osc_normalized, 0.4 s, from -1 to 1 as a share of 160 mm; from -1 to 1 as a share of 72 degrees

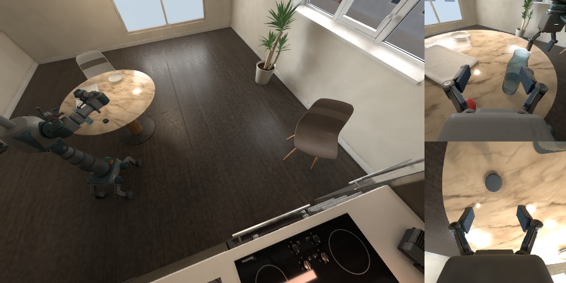R 466 -106 896, -1 0 -100, 57 82 -1, 84. L 420 194 958, 78 -61 -15, -61 -79 2, 95. Base. Camera -555 -1345 1948, 51 4 -86, 0 -100 -4

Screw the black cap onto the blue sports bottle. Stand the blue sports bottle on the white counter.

[-0.056, 0.021, -0.206, 0.001, 0.002, 0.230, -0.76, -0.201, -0.130, -0.396, -0.040, -0.064, -0.070, -0.97, 0.000, 0.000, 0.000]
